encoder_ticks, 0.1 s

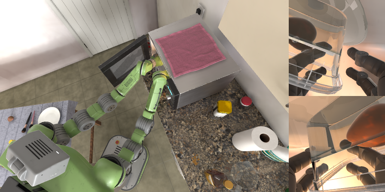R joints 2 37 34 58 126 83 113, 805 -343 100, 76 -50 -42, 64 70 33, 30, tips 18 -23 147, 18 23 147, -18 23 147, -18 -24 147. L joints -27 74 -1 37 158 55 105, 857 -172 100, 84 -32 -44, 18 93 -32, 32, tips 18 23 147, 18 -24 147, -18 -23 147, -18 24 147. Torso joints 471. Camera 249 -403 956, 29 28 -92, 39 -91 -15
2072,2469,2433,2708,3484,2994,3330,30,18,-23,147,18,23,147,-18,23,147,-18,-24,147,1739,2894,2040,2463,3843,2669,3239,32,18,23,147,18,-24,147,-18,-23,147,-18,24,147,471

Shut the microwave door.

2067,2471,2434,2705,3467,2999,3327,30,18,-23,147,18,23,146,-18,23,147,-18,-23,147,1740,2874,2049,2485,3843,2667,3238,29,18,23,147,18,-23,147,-18,-23,147,-18,22,147,471
